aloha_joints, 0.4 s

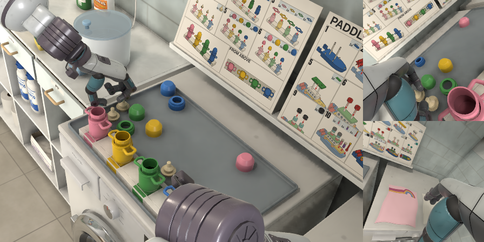R joints 104 65 -72 103 -113 72 -142, 770 -378 304, 1 0 -100, 100 0 1, 119, tips 21 -14 152, 30 130 154, 6 130 154. L joints 121 71 -123 118 -140 52 -101, 657 377 61, 1 0 -100, -99 -17 -1, 13, tips 24 -34 133, 26 -81 135, 9 -54 93. Torso joints 492. Camera 531 -653 912, 23 71 -66, 96 -26 6
[2.111, 1.241, -2.155, 2.062, -2.444, 0.916, -1.761, 0.11, 0.024, -0.034, 0.133, 0.026, -0.081, 0.135, 0.009, -0.054, 0.093, 1.821, 1.136, -1.250, 1.793, -1.969, 1.262, -2.475, 1.00, 0.021, -0.014, 0.152, 0.030, 0.130, 0.154, 0.006, 0.130, 0.154, 0.492]

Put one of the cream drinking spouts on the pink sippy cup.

[2.027, 1.229, -2.116, 2.038, -2.496, 0.899, -1.731, 0.04, 0.024, -0.039, 0.133, 0.027, -0.072, 0.136, 0.009, -0.054, 0.093, 1.823, 1.137, -1.249, 1.795, -1.968, 1.264, -2.475, 1.00, 0.021, -0.014, 0.152, 0.030, 0.130, 0.154, 0.006, 0.130, 0.155, 0.491]
